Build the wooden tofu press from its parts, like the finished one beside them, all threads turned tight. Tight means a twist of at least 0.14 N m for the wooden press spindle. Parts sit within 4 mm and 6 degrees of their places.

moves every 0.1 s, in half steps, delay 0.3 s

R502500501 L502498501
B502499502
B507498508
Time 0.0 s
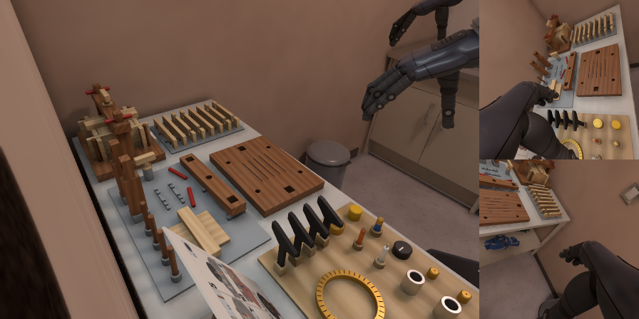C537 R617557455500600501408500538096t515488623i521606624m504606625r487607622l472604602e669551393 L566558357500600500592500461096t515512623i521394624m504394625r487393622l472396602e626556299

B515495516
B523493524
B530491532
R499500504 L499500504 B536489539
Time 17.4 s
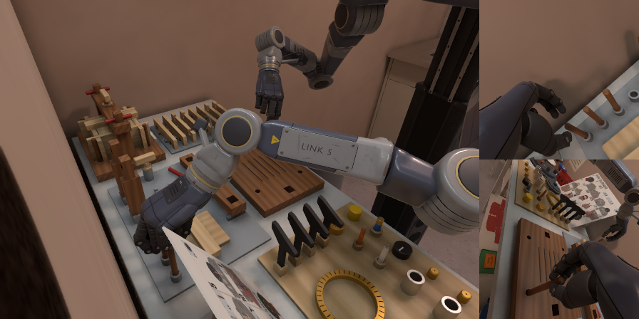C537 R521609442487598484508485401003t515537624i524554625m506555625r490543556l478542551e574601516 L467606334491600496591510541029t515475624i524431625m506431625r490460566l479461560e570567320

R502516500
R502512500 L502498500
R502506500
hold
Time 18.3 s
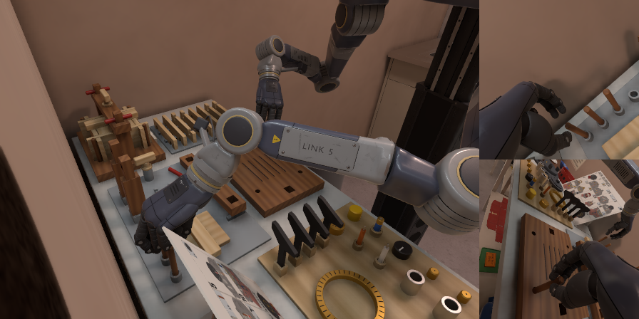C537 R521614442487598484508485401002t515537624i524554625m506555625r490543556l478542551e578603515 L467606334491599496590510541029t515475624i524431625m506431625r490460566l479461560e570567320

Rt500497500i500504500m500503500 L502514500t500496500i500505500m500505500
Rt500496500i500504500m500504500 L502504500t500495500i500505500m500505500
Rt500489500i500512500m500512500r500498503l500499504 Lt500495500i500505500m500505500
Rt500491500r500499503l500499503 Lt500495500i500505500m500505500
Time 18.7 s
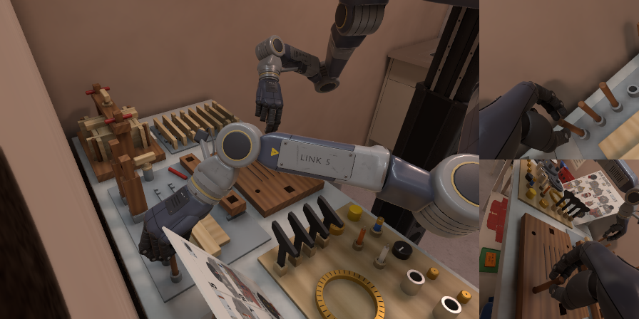C537 R521615442487598484508485401006t515535624i524556625m506557625r490543556l478542551e578603515 L467613334491600496591510541017t515469625i524437625m506437625r490460566l479461560e570570321

Rr500498506l501498506 Lt500495500i500505500m500506500
Rm501502500r500500504l500499503 Lt500497499i500501499m500502499
Rr500500504l500500503 Lt500492497i499503499m499503498r500500498l500500499
Rr500500502l500500502 L502496500t501487495i499504498m499504497r500500497l500500497
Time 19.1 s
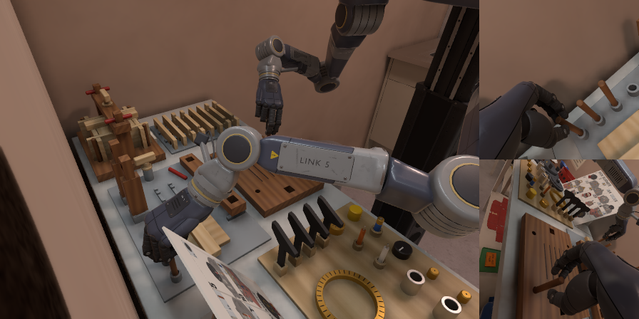C537 R521615442487598484508485401026t515526624i524567625m506567625r490542559l478541553e578603515 L467613334491599496591510541006t515464625i524443626m507443626r490460566l479461560e570570321

Rr500500502 L502478500t501487495i498506498m499506497l501500497
Rl501500501 L504460502500502502500t501488496i498508497m500507497r500500497
Rr500499501l501500501 L513454509500508502500r500500497l501499497e503480486
Rr500499501 L526458523500514500500m500505498r500500497e512482481
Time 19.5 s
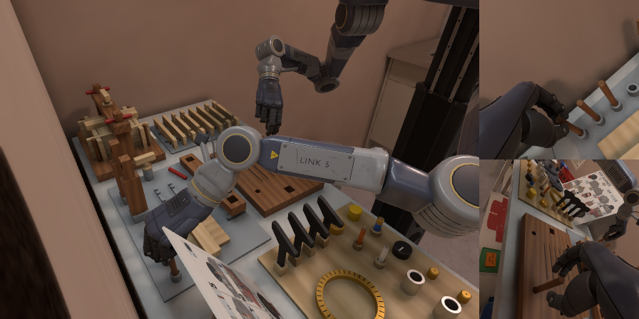C537 R521615442487598484508485401030t515524624i524569625m507569625r490541564l478540558e578603515 L467613334491600496590510541003t515461624i524443626m506444625r490460564l479461558e570569321

R502498500r500499501 L544468542500518500500r500500497l500500498
L560478562500520500500r500500497l500500498
R502496500 L568486571500520500500
R502494500 L571490575500522498500e527512487
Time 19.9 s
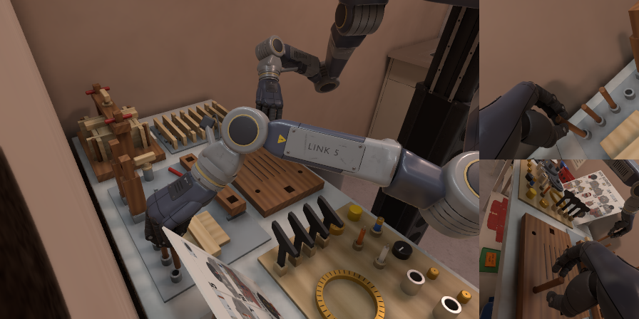C537 R521615442487598484508485401030t515524624i524569625m507569625r490540565l479539559e578603515 L470604337490599496593511535002t515461624i524443625m506445625r491460561l479460555e574567317

R502478500 L571494575500522498500r499499498l500499498e523508488
R500460498500502500500 L571496575500520500500e521510492
R488452483500510498500 L571498575500520500500e519512494
R474454461498518498500 L573498575500522498500r500498499l500499499e514512497
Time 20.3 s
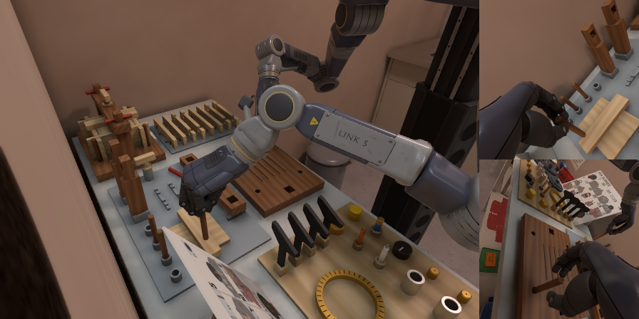C537 R521614442487598484508485401030t515524624i524569625m507569625r490540566l479539559e577602515 L483601351489599498597511521002t515461624i524443625m506445625r491460558l479460553e579570314

R458464440496520498500 L571500573502522498500e510512501
R447476427498522498500 L571502573502522498500e506512503
R441484420498522498500 L571502573500522500500e501512506
R439488418496522498500 L571502575500522500500e495510510
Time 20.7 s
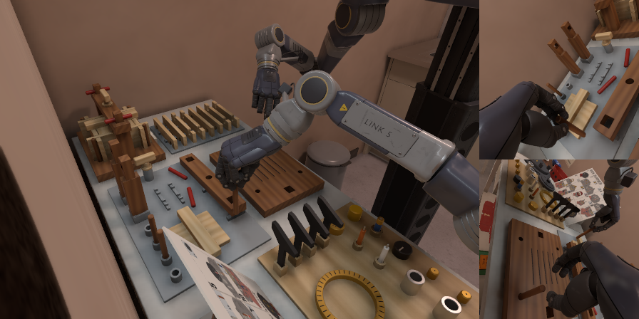C537 R517604436487598485499484401030t515524624i524569625m507569625r490540566l479539559e562599516 L500600369489599499599511504002t515461624i524443625m506445625r490458556l478458551e584573313

R441494418496522500500 L571504575500520498500e489510513
R441498418498522500500 L571506575500520498500e487514513
R439500418498522500500 L571508573500522500500e482510520
R439502418496522500500 L571510573500522500500e478512522
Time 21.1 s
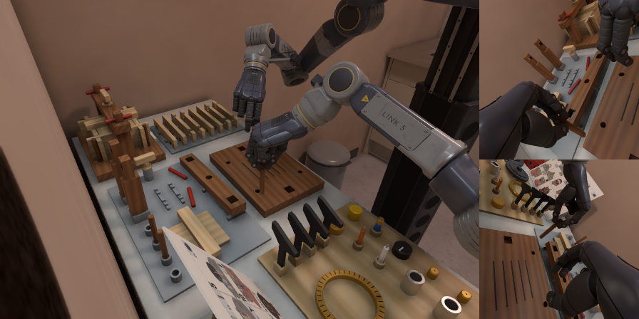C537 R505601421488598485485483403030t515524624i524569625m507569625r490540566l479539559e546595511 L514601383489599501599511489002t515461624i524443625m506445625r490458556l478458551e584575314

R439504418496522500500 L570512571500520500500e475514528
R439504420498522498500 L564514568500520500500e475516528
R439506420498522498500 L551516553500522500500e486512519
R437506420496522500500 L535518535500520498500e497508506
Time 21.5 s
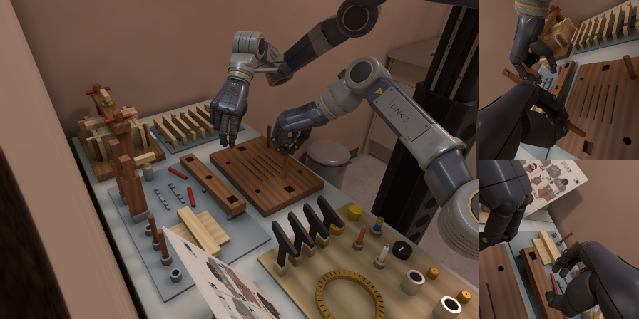C537 R490600400487598485467482407030t515524624i524569625m507569625r490540566l479539559e527589495 L531603401489599503595511472002t515461624i524443625m506445625r490458556l478458551e578578320

R439508420498522500500 L519512516502512498500
R439510420498522500500
R439510420498522500500
R439510422498522500500
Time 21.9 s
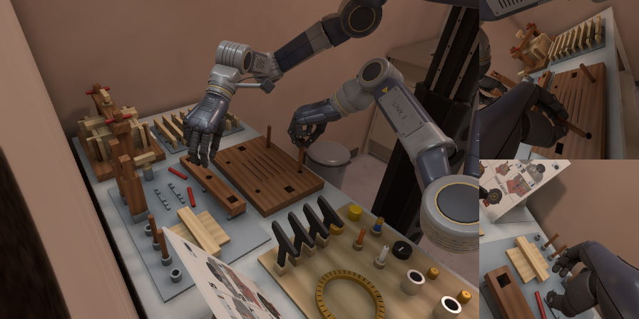C537 R478601385488598485454481413030t515524624i524569625m507569625r490540566l479539559e520585483 L540607411490599504591510459002t515461624i524443625m506445625r490458556l478458551e576580323

R439512424498522500500e486460412
R443514428498522500500e494458413
R453512445498522500500e501466424
R465512463498522500500
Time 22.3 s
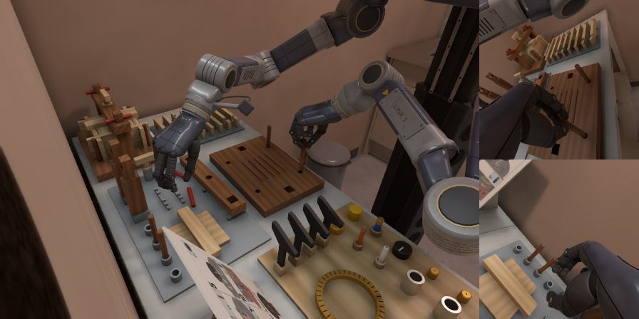C537 R463603364487598486439481423030t515524624i524569625m507569625r490540566l479539559e514575460 L541607412491599505590511458002t515461624i524443625m506445625r490458556l478458551e577580322

R481508484498514500500
hold
L502500504
hold
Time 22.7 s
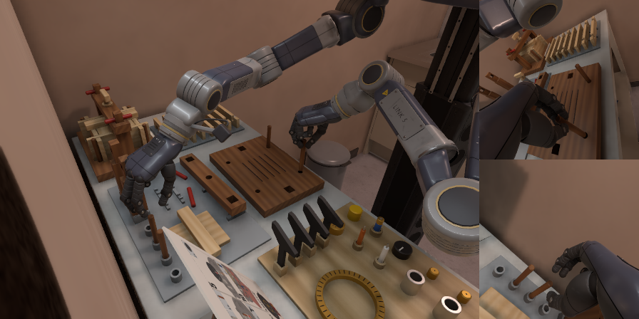C537 R455606353487598487429482432030t515524624i524569625m507569625r490540566l479539559e514570448 L541607411491599505590511458002t515461624i524443625m506445625r490458556l478458551e577581322

hold
hold
Lt500489496i498509496m500504498r500499500
R502498504 L500500502
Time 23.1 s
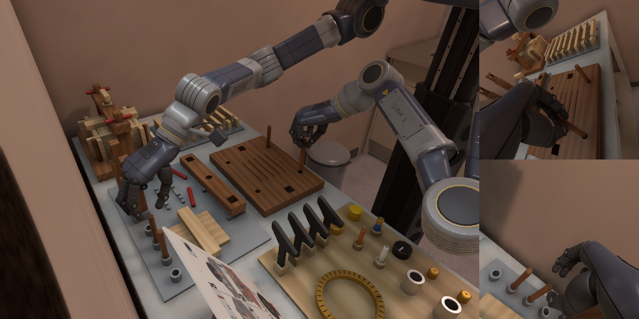C537 R454606352487598487427481434030t515524624i524569625m507569625r490540566l479539559e515570447 L541607412491599505590511458002t515461624i524443625m506445625r490458556l478458551e577581323

hold
hold
hold
L504500498498500502500
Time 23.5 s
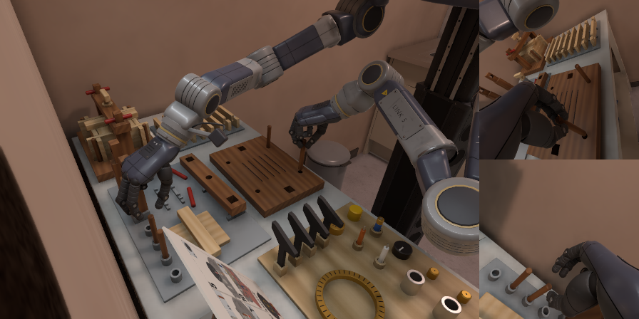C537 R454606353487598487427481434030t515524624i524569625m507569625r490540566l479539559e515570447 L541607412491599505590511458002t514462624i523444625m506445625r490457556l478458551e577581323

L506500497496500504500
L504502496
L502508500
L502516502
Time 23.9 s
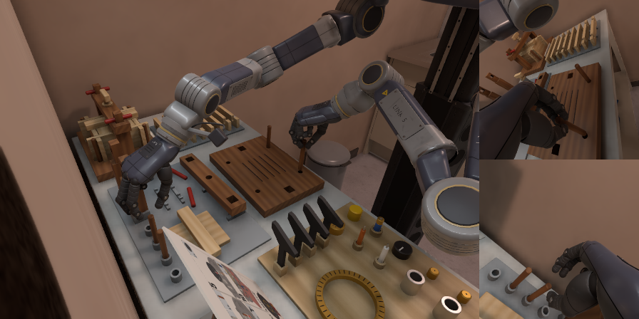C537 R454606353487598487427481434030t515524624i524569625m507569625r490540566l479539559e515570447 L541607411490599504590511457002t514462624i523444625m506445625r490457556l478458551e577581323

L502520502
L502522502
L502520500
L502516500
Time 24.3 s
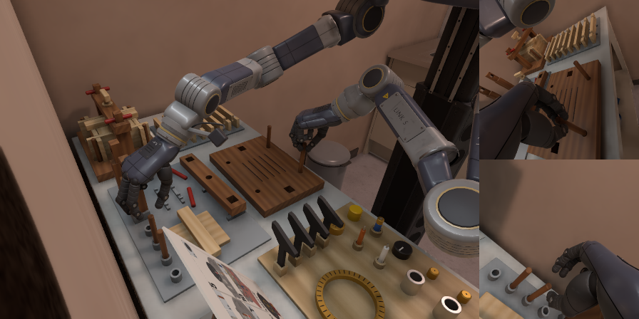C537 R454606353487598487427481434030t515524624i524569625m507569625r490540566l479539559e515570447 L541610411489599503590511457002t514462624i523444625m506445625r490457556l478458551e578581322

L502512502t502488496i498507498
L502508502
hold
L502502500
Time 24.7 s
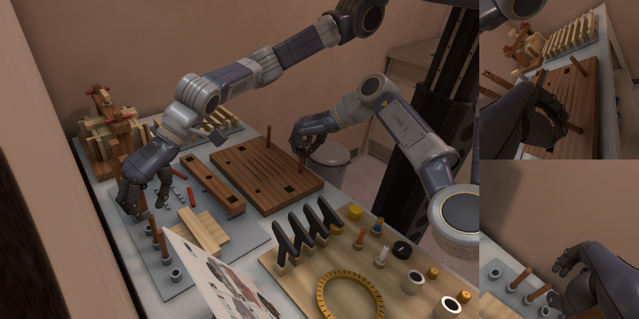C537 R454606353487598487427481434030t515524624i524569625m507569625r490540566l479539559e515570447 L541614411489599503590511457002t514462624i523444625m506445625r490457556l478458551e580583322

hold
R502502502t500503500i500497500m500496500 Lt502491498i499506498m500503499
R502514500i500496500 Lt501497499i500502499m500501499
R502528498502500502500t500503500i500496500m500496500 Lt500501500i500499500m500499500
R502532498t500503500i500496500m500496500 Lt500502500i500498500m500498500
R502526502i500496500m500496500 Lt500503500i499497500m500497500
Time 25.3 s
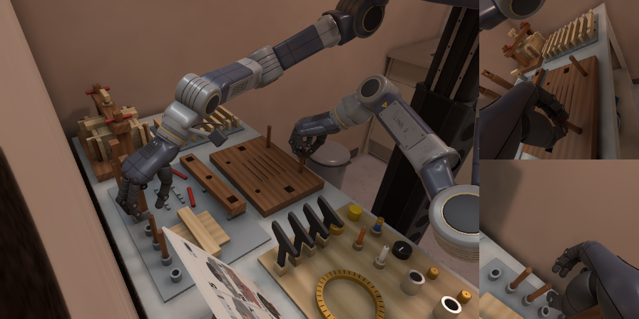C537 R454606353487598487427481434028t515525624i524568625m507568625r490540566l479539559e515570447 L541614411489599503590511457002t514462624i523444625m506445625r490457556l478458551e581583322

R504516502t500503500i500496500m500495500 Lt500504500i499496500m500496500
Rt500503500i500496500m500495500 Lt500511500i500489500m500488500r500502503l500502504
R502500502t500503500i500496500m500495500 Lt501510500r500503504l500501503
Rt500503500i500496500m500495500 Li501494500r500502507l501502505
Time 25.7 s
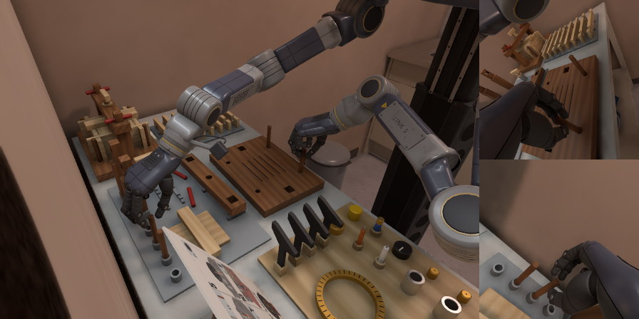C537 R454613352486598488428481434018t515529624i524562625m507562625r490540566l479539559e516573447 L541615411489599503590511457009t514465624i523441625m506442625r490457556l478458551e581583322

Rt500503500i500495500m500495500
Rt500503500i500495500m500495500 Lr500500504l500500502
Rt500503500i500495500m500495500 Lm501500500l500500502
Rt500501500i499499500m500499500 Lr500500502
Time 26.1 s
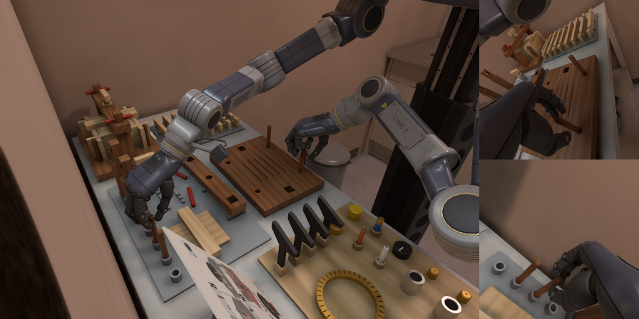C537 R454614352486598488428481434010t515532624i524558625m507557625r490540566l479539559e516573447 L541615411489599503590511457029t515475624i523431625m506431625r490460561l478460554e581583322

Rt501506498i498498498m499498498r500500499l500500499 L502498502l500500502
R502496500t501512496i498496498m499496497r500500497l500500497 Ll500500502
R502478500t501513496i499494498m499495497
R504458504i499493498r500500497l501500497 L502494500
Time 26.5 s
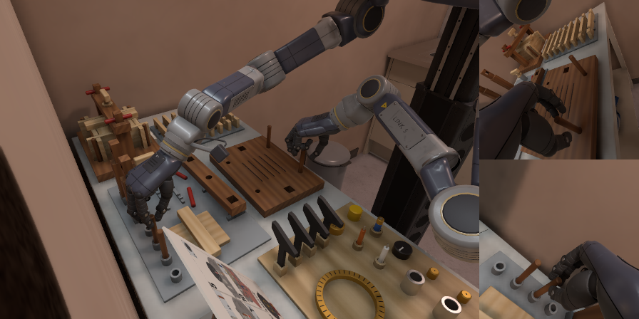C537 R454614352486598488428481434006t515533624i524555626m507553626r490540566l479539559e516573447 L541615411489599503590511457030t515476624i524431625m507431625r490460565l479461558e581583322

R510456517500492500500t501510497i498492497r500500497 L502476500e486484499
R519466534500486500500i498491497r500500497l501501498 L500460500e480480500
R530478561500480500500r500500497l500500498 L483460488500492500500e486482499
R542486584500476500500t501508498m501499500l500500498 L465468471500484498500
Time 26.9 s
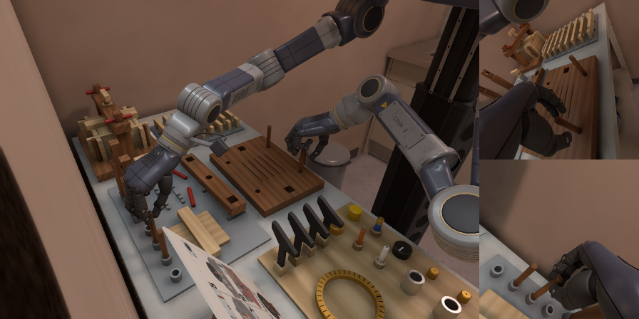C537 R454608353486598487428481433001t515537623i524556626m506551624r490540562l479539556e515572449 L541614411489599503590511457030t515476624i524431625m507431625r490460566l478461559e579582322

R547490595500476500500t501510497m500498500r500501497l500500498e506536601 L442476452500482498500
R551492597500476498500l500501498e515532598 L427482439500482500500
R553494595500476498500t501511496i497490496m500497499e524534591 L422488432500482500500
R553498595500476498500t501511497r499501499l500501499e532534585 L422492430500482500500
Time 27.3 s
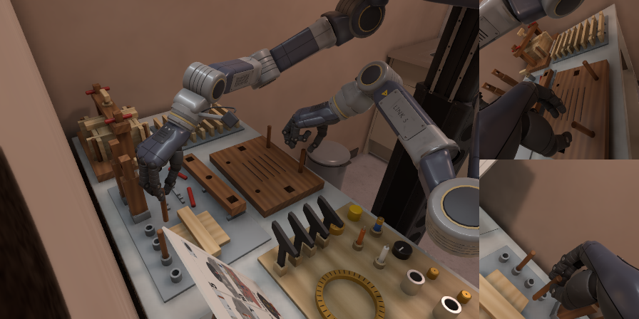C537 R460604364487598486438481424001t515537624i525555626m506550624r490540559l479540553e514577462 L537606408489599503592511463030t515476624i524431625m507431625r490460566l478461560e577579321

R551500597502476498500e538530582 L420496430500482500500
R551500599502476500500e543528576 L420498430500482502500
R551504597500474498500m500498499r500502499l500501500e550528571 L420498430500482502500
R551506597500474498500e554526563 L422498432500482500500
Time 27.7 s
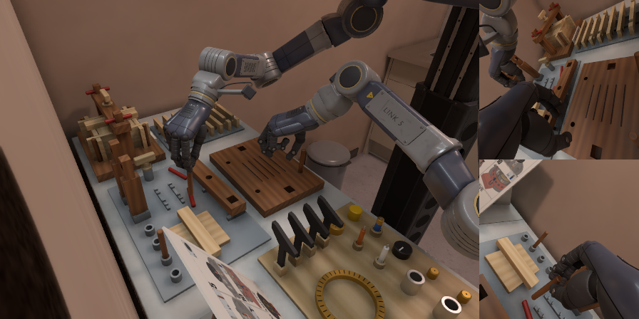C537 R471603385490598483452480415000t515537624i524555626m506550624r490541557l478541551e520585483 L520604393490599502596510476030t515476624i524431625m507431625r490460566l478461560e581575316

R549508595502476498500e557524558 L422500432500482500500
R548512589502476498500e556522547 L420502432500482500500
R538518570500476498500e545516534 L420502430500482502500
R526520547500476500500 L422502430500482502500
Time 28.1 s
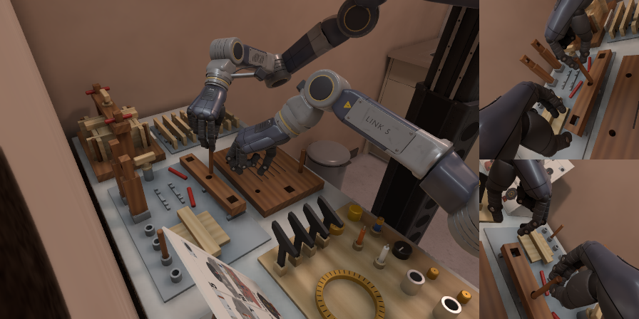C537 R482603406492598482468480407001t515537624i524555626m506550624r490543556l478542551e531591499 L502603378490600500599510489030t515476624i524431625m507431625r490460566l478461560e581572314

R514514523 L422504430500480500500
L420506430500480500500e466484519
R502500500502498498500 L422506432500482502500e464480521
L428506437500482502500e461482526
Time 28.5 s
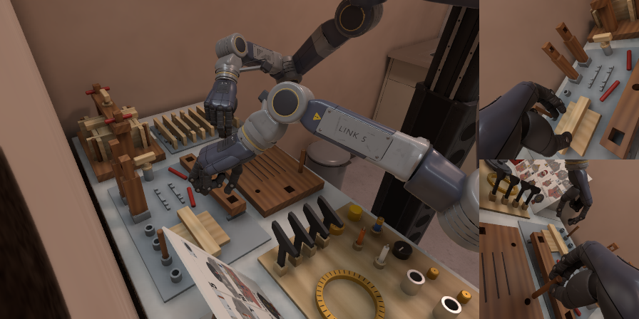C537 R490607422496598481486480403001t515537624i524555626m506550624r490543556l478542551e542596507 L482604361491600499599509505030t515476624i524431625m507431625r490460566l478461560e575569317

L442506450500482502500e465486527
Ri497489496m500499500 L461506466500484502500
L482504482498490502500
L497500494
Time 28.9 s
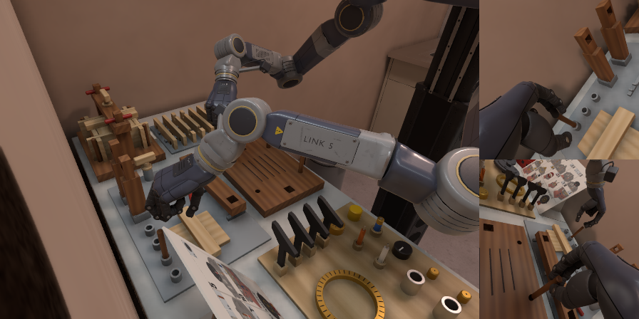C537 R490607422497598481487481403001t515537624i524555626m506550624r490543556l478542551e542595507 L466606348491600499598509517030t515476624i524431625m507431625r490460566l478461560e569566321

L502498500
hold
hold
hold
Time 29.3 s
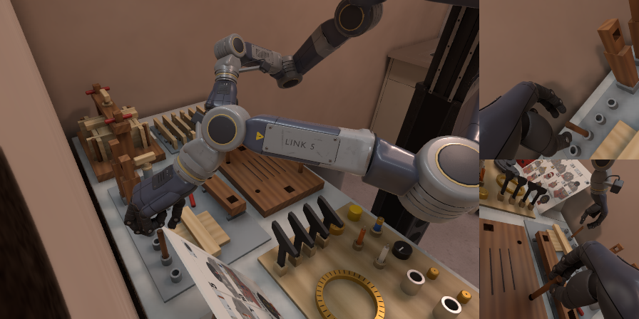C537 R490607423497598481487481403001t515537624i524555626m506550625r490543556l478542551e542595507 L461607343491600497597509524030t515476624i524431625m507431625r490460566l478461560e565564324

hold
R502498498
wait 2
R502500500
hold
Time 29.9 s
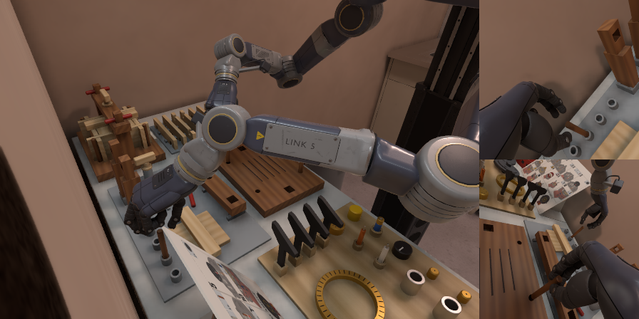C537 R490607422497598481487481403000t515537624i524555626m506550625r490543556l478542551e542595507 L461607343491600497596510524030t515476624i524431625m507431625r490460566l478461560e565564324

R500502500500500498500
R498504500501500494500
R498508502503500494500
R500516502
R502522500
R502522500
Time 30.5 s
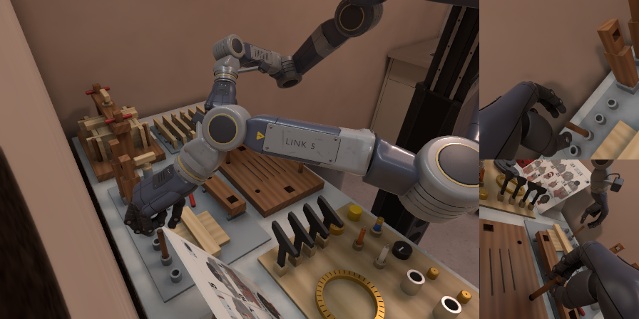C537 R490608422499598482487482403000t515537624i524555626m506550625r490543556l478542551e541595506 L461607343491600497596510524030t515476624i524431625m507431625r490460566l478461560e565564324

R502518500
R502514500
R502508500
hold
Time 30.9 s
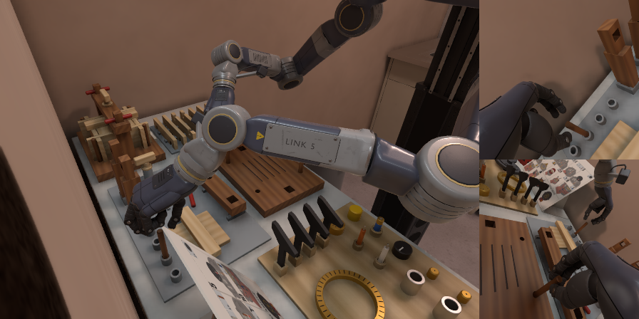C537 R490613423500598483487483402000t515537624i524555626m506550625r490543556l478542551e543596506 L461607343491600497596510524030t515476624i524431625m507431625r490460566l478461560e565564324

R502502500t502511496i497488495m500500501
hold
hold
R502500500t501506499i498494498m500500499 L500514500502498500500t500495500i500505500m500504500
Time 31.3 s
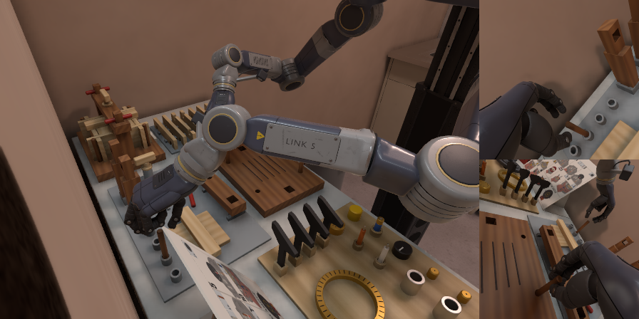C537 R490614423500598482487483402000t515537624i525555626m506550625r490543556l478542551e543597505 L461607343491600497596510524030t515476624i524431625m507431625r490460566l478461560e565564324

Rt500500501i500501500 L498528502
R502498498t500499500i500502500m500502500 L500530502t500495500i500506500m500505500
R502494498t500497499i499503499m500503500 L502524500t500496500i500506500m500505500
R502478500t500496499i499503499m500504500 L502514498t500496500i500506500m500505500
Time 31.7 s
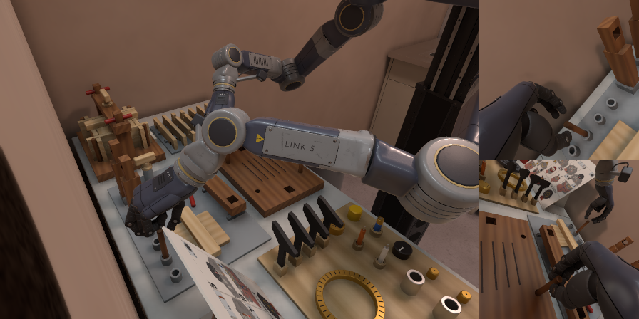C537 R490614423500598482486483402002t515536624i525555626m506550625r490543556l478542551e543597505 L460610343491600498596509525023t515472624i524435626m507434625r490460566l478461560e565566324

R502462504500502500500t500492500i500508500m500513500r500499502l500499501 L502506500t500496500i500506500m500505500
R498466518500514500500t500486500i500514500m500519500r500497503l501498505 Lt500496500i500506500m500505500
R490482537500526500500t501491501r500498506l500499503 Lt500496500i500506500m500505500
R482494561498530502500i499506500r500499504l501498503e536510523 Lt500496500i500506500m500505500
